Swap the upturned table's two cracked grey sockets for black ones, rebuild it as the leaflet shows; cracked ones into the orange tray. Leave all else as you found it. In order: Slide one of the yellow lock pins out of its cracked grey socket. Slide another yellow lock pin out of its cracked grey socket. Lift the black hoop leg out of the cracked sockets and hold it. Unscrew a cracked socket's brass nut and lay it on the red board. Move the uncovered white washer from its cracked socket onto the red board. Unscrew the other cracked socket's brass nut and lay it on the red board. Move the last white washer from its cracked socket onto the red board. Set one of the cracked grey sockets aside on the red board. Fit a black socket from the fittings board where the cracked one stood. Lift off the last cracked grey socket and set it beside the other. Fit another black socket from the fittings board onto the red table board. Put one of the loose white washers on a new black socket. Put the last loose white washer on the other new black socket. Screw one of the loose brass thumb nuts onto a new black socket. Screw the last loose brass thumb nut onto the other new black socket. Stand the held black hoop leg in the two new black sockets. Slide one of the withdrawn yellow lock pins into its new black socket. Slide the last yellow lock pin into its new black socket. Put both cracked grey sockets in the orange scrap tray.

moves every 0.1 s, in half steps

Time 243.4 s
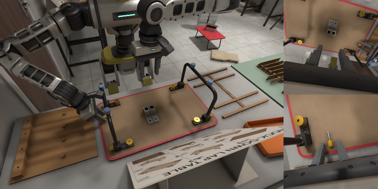C547 R454647349540591514533500406030e371579374 L505594359500600500406500466045e568541394

R500500500500500500470
hold
hold
hold
R496494502
R492484504
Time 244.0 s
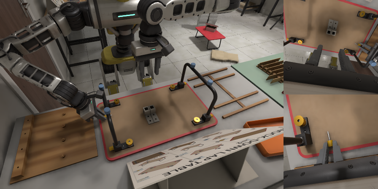C547 R454646349540591514533500406012e370579374 L505594359500600500406500466045e568541394

R481480509
R463490517
R452498529
R454500539
R466500542
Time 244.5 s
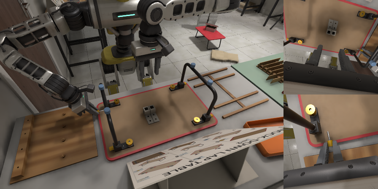C547 R445644355540591514533500406012e363574383 L505594359500600500406500466045e568541394

R479500539
R490500527
R496500512
hold
hold
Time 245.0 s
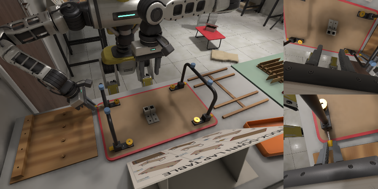C547 R442644361540591514533500406012e359572387 L505594359500600500406500466045e569541394

R506500502
R512500504
R515500506
R517500507
R520500507
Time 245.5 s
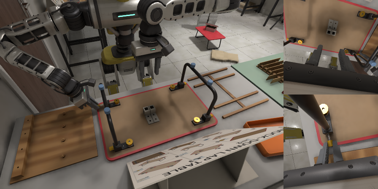C547 R445644363540591514533500406012e361574385 L505594359500600500406500466045e568541394

R521500508
R520500507
R516500505
R510500503
hold
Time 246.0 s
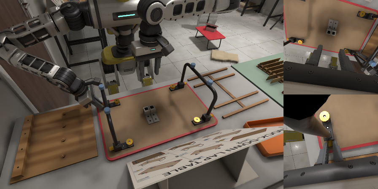C547 R449644364539591514533500406012e363575382 L505594359500600500406500466045e568541394

hold
R502500501501500498528 L500508500502482501523
R500496500 L501516498506460502500
R486482495 L502526497509440504500
R473464486 L500534497510424507500
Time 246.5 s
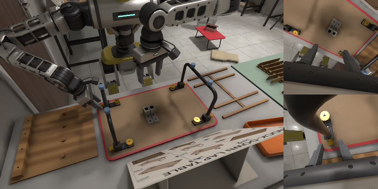C547 R448642364540591514533500406040e362574383 L505597359498600504418500442068e569543393

R472444470 L500538497507414510500
R477430453 L500538497506412509500e520510510
R487426441 L501538498505410511500e522506514
R493430438e512484477 L501536496503410512500e528512516
R499444450 L501538496502410514500e525510516
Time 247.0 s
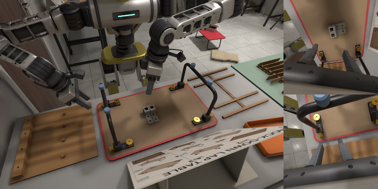C547 R443624351540590514533500406040e361569383 L505608358484599502488500401068e574546396

R502460464 L500538497499410514500
R501480481 L500538497496410512500
L501538498495410511500
R498500499 L500538497492408511500
L500538497490408510500
